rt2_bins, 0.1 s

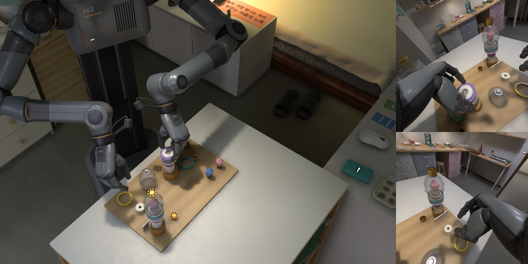R 567 -154 141, 23 35 -91, 75 -66 -6, 13, tips 17 26 123, 25 67 125, 6 44 75, -13 40 67. L 523 18 142, 4 -24 -97, -96 -29 3, 33, tips 18 -11 124, 26 -76 125, 6 -44 70, -13 -41 62. Camera 1372 -289 1279, -59 28 -76, 45 89 -1

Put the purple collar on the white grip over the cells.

0 128 128 128 128 128 128 221 128 128 128 128 128 128 128 128 128 128 128 128 128 128 126 128 128 128 209 128 128 128 128 128 128 128 128 128 128 128 128
